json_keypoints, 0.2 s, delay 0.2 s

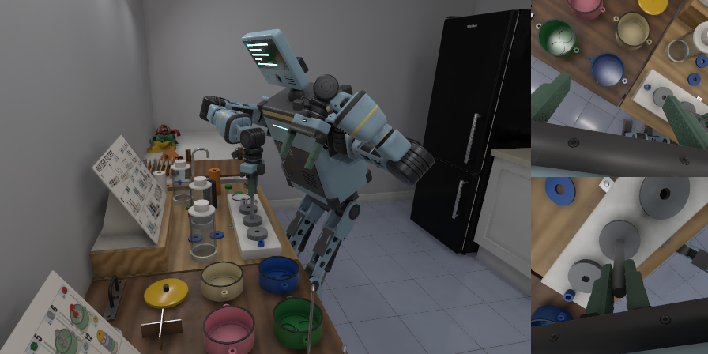R 363 93 169, 0 0 -100, -82 -57 0, 14. L 395 393 381, 44 -1 -90, 0 -100 1, 110. Base. Camera 959 1128 654, -50 -80 -33, -85 53 1
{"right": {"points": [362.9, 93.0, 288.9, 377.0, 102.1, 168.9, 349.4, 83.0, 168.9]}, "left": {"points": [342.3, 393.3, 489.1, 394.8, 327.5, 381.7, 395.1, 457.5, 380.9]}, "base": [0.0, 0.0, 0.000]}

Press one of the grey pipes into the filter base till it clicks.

{"right": {"points": [363.1, 93.1, 288.9, 386.3, 108.5, 168.9, 340.5, 76.8, 168.9]}, "left": {"points": [342.4, 393.3, 489.0, 394.8, 327.6, 381.5, 395.1, 457.6, 380.7]}}
